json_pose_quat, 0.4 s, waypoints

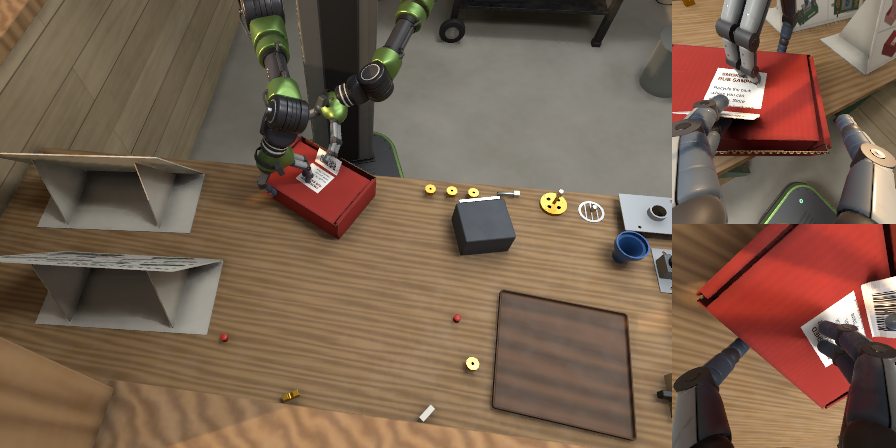R 497 -221 84, -3 18 -98, -23 96 18, 75, tips 0 -47 145, 12 45 147, -12 45 146. L 398 -156 98, 54 -64 -54, -76 -65 1, 119, tips 0 69 146, 12 -67 147, -12 -67 147. Base. Camera 1211 -173 1057, -51 4 -86, 16 99 -4
{"right": {"position": [0.497, -0.221, 0.084], "rotation": [0.005, 0.116, -0.989, -0.091], "gripper": 0.075, "thumb": [0.000, -0.047, 0.145], "index": [0.012, 0.045, 0.147], "middle": [-0.012, 0.045, 0.146]}, "left": {"position": [0.398, -0.156, 0.098], "rotation": [0.203, 0.800, -0.363, 0.432], "gripper": 0.119, "thumb": [0.000, 0.069, 0.146], "index": [0.012, -0.067, 0.147], "middle": [-0.012, -0.067, 0.147]}, "base": [0.000, 0.000, 0.000]}

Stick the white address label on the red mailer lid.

{"right": {"position": [0.492, -0.223, 0.065], "rotation": [0.005, 0.109, -0.992, -0.060], "gripper": 0.061, "thumb": [0.000, -0.046, 0.145], "index": [0.012, 0.034, 0.149], "middle": [-0.012, 0.040, 0.147]}, "left": {"position": [0.402, -0.156, 0.104], "rotation": [0.215, 0.778, -0.357, 0.470], "middle": [-0.012, -0.068, 0.147]}}
